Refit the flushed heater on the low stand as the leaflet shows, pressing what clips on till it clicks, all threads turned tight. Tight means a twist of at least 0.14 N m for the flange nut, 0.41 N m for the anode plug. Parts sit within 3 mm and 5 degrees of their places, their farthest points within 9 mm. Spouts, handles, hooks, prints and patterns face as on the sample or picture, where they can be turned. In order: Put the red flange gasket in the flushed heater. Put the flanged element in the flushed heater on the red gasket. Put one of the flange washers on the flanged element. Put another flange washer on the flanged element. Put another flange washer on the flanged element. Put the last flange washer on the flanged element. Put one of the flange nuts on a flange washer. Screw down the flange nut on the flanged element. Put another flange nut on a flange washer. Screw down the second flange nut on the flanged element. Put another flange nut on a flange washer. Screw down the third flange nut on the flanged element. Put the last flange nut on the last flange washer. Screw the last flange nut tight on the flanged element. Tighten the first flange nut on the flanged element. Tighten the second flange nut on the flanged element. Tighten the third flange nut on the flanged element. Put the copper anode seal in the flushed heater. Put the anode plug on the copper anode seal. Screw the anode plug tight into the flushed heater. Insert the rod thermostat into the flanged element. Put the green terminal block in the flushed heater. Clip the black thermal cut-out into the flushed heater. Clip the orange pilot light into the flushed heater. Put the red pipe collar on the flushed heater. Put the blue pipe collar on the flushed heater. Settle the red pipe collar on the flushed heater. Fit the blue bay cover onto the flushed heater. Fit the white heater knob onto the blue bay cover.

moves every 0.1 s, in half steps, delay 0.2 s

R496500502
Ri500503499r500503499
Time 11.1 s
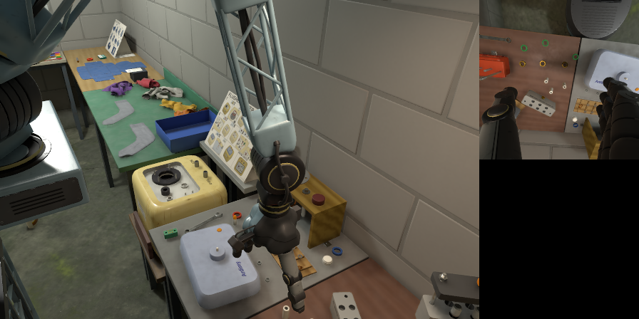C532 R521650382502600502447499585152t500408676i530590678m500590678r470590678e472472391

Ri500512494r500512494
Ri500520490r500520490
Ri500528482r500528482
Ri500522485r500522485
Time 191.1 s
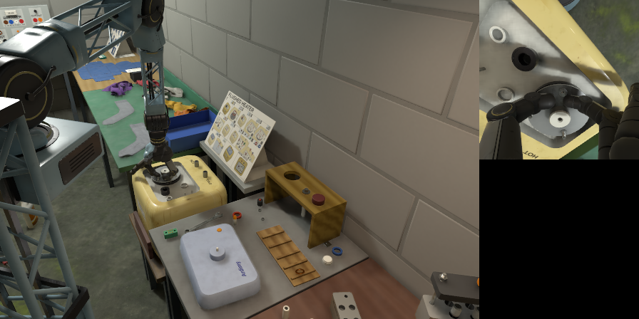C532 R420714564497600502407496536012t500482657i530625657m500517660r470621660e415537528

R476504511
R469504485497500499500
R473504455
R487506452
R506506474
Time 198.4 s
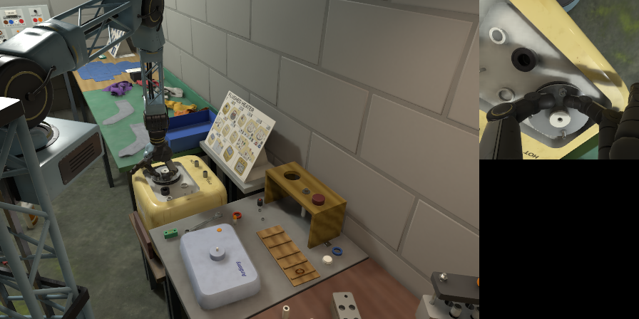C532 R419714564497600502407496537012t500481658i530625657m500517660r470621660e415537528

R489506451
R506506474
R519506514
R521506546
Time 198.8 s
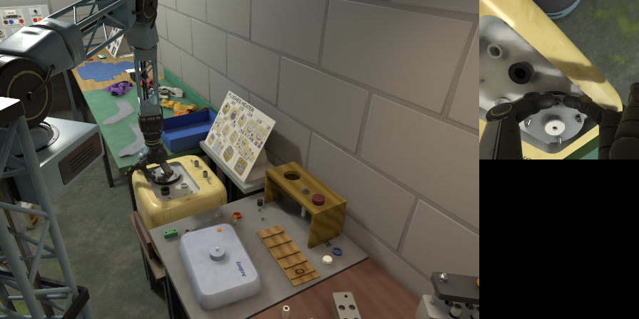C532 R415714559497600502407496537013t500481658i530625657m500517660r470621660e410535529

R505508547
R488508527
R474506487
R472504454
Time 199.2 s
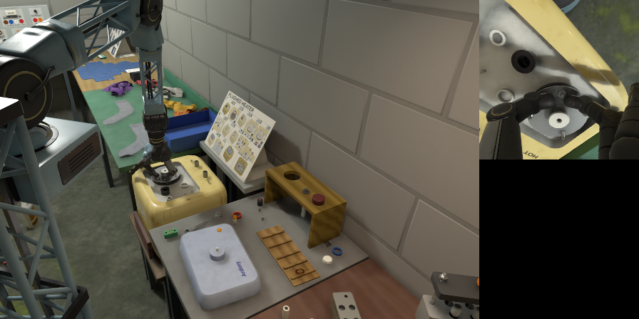C532 R419714564497600502407497536013t500481658i530625657m500517660r470621660e415537528

R487506452
R506506474
R521506513
R521506546
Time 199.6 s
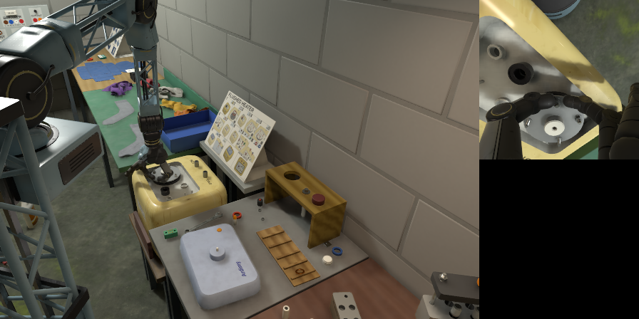C532 R415714559497600502407496537013t500481658i530625657m500517660r470621660e410535529

R505508547
R489508529
R474508487
R473506455
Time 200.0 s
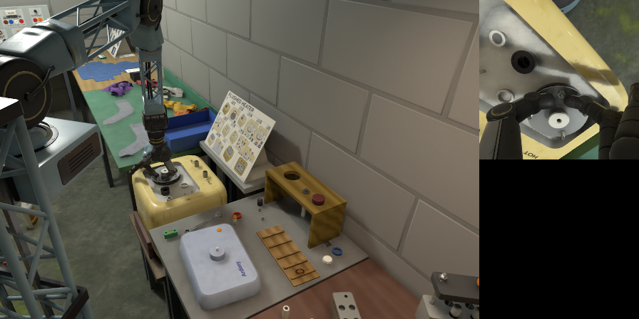C532 R419714564497600502407497536013t500481658i530625657m500517660r470621660e415537528

R487506452
R506506474
R519506514
R521506546
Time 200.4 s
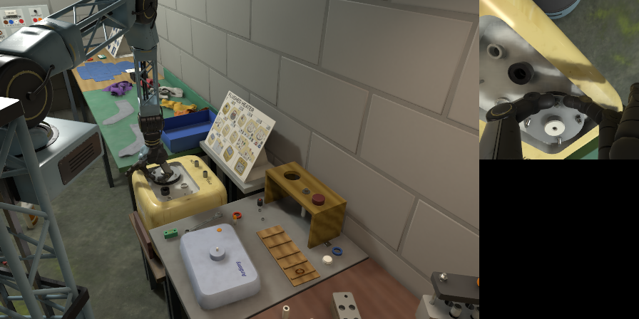C532 R415714559497600502407496537013t500481658i530625657m500517660r470621660e410535529

R505508547
R489508526
R474506487
R471506456
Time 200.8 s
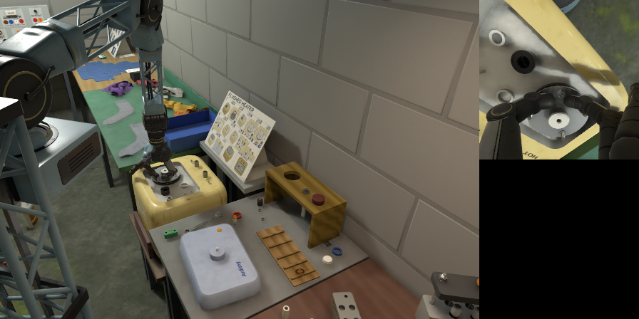C532 R419714564497600502407497536013t500481658i530625657m500517660r470621660e415537528

R488506454
R506506474
R521506513
R521506543
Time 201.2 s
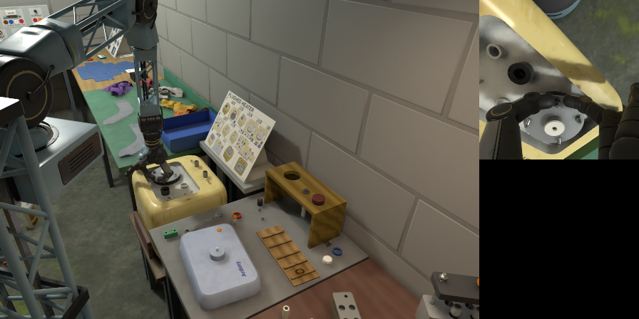C532 R415714559497600502407496537013t500481658i530625657m500517660r470621660e410535529

R515506540
R508508518
hold
hold
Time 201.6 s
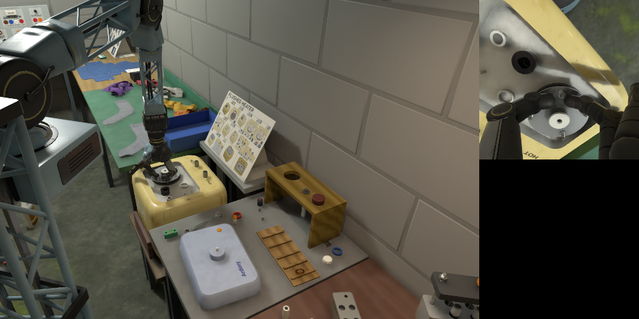C532 R419714564497600502407497536014t500481658i530625657m500518660r470621660e415537528

hold
hold
hold
R486506508
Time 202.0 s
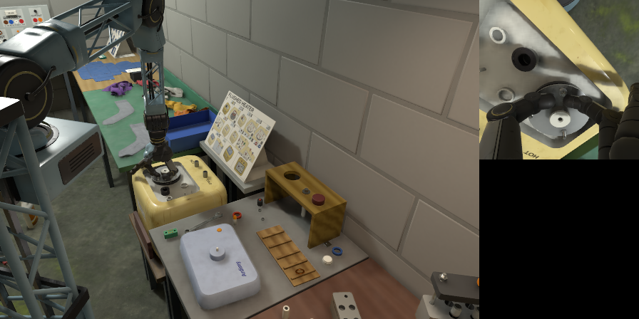C532 R419714564497600502407497537012t500481658i530625657m500517660r470621660e416537528

R476506511
R469506485
R473506455
R486506450498498501500
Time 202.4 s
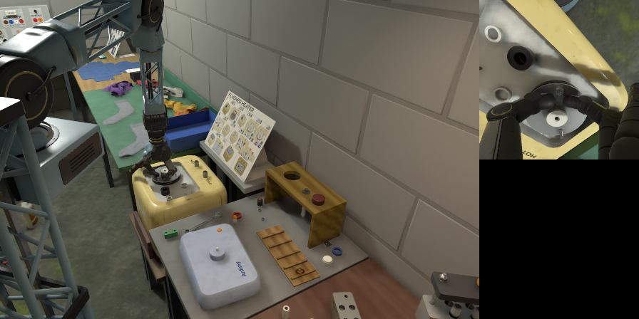C532 R418714565497600502407496537012t500481658i530625657m500517660r470621660e414537529

R506506474
R519506514
R521506546
R505506547
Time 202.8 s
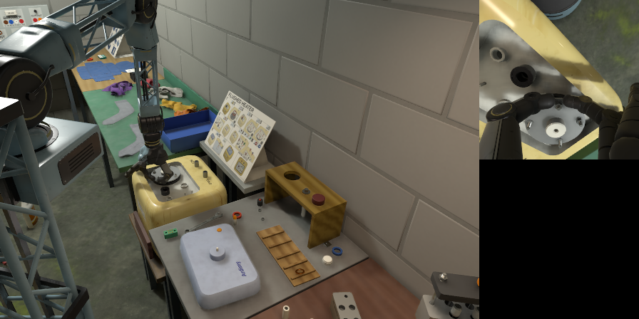C532 R416714558497600502407496536013t500481658i530625657m500517660r470621660e411535529

R488508527
R474508487
R470506455
R487506452
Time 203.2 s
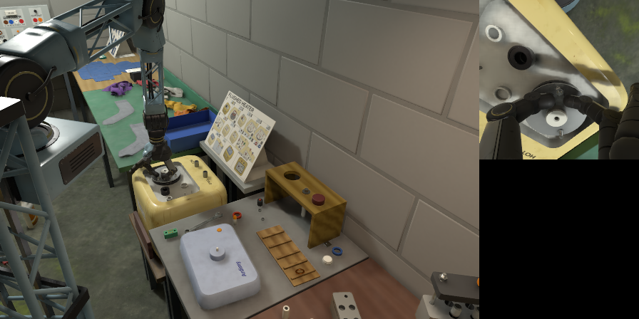C532 R418714565497600501407496536013t500481658i530625657m500517660r470621660e415537528

R504506475
R521506513
R521506543
R515506540
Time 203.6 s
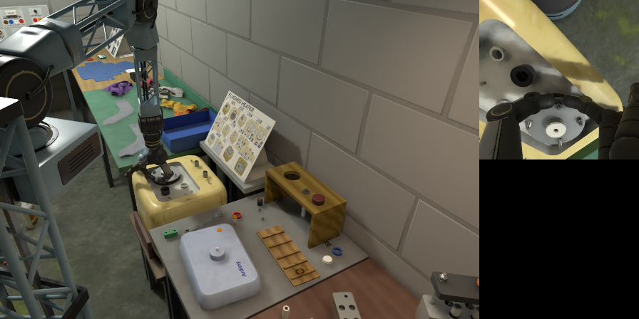C532 R416714558497600502407496536013t500481658i530625657m500517660r470621660e411535529

hold
hold
hold
hold
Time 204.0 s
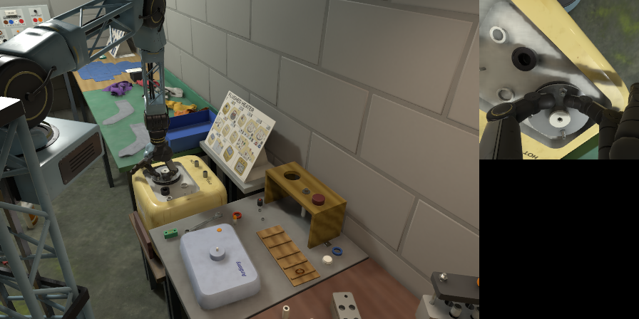C532 R420714564497600501407496536012t500481658i530625657m500517660r470621660e417537528

hold
R489506509
R478506510
R471506484
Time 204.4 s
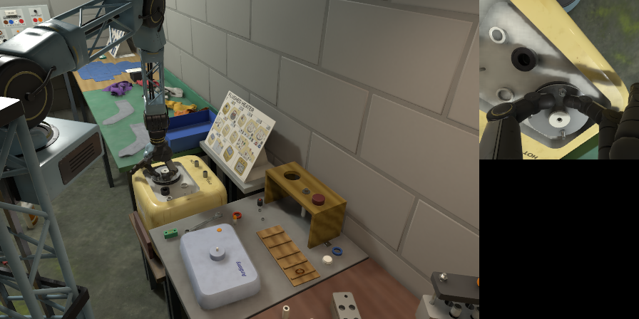C532 R419714564497600501407496536012t500481658i530625657m500517660r470621660e416537528

R473506455
R487506452
R504506475
R521506513
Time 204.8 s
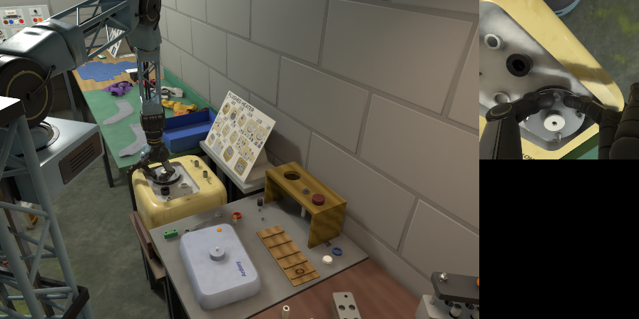C532 R416714561497600501407496536014t500480658i530625657m500517660r470621660e412536529

R521506543
R507506546
R488508527
R473508488
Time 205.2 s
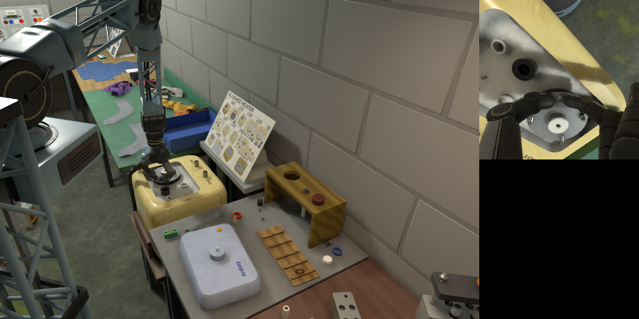C532 R418714562497600502407496536014t500481658i530625657m500518660r470621660e415536528

R470506455
R487506452
R504506475
R522506515
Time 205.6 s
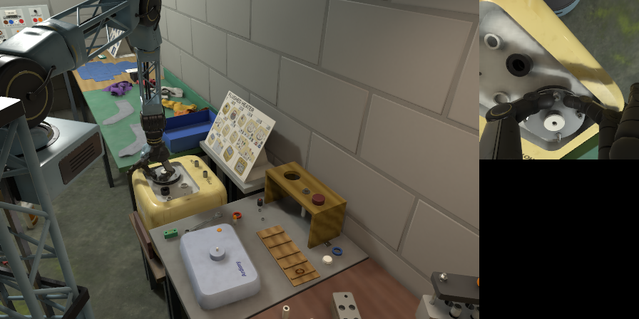C532 R416714561497600501407496536014t500480658i530625657m500517660r470621660e412536529

R522506545
R505508547
R488508527
R472506486
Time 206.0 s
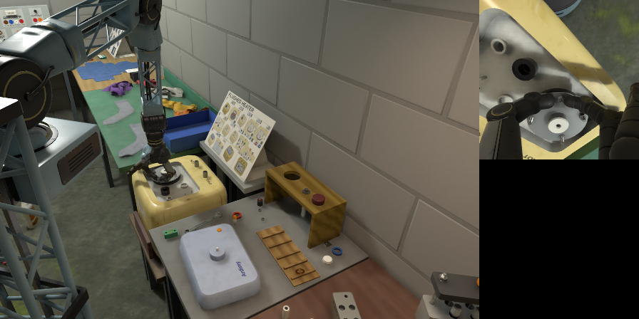C532 R418714562497600502407496536014t500481658i530625657m500518660r470621660e415536528

R470506455
R487506452
R504506475
R521506513
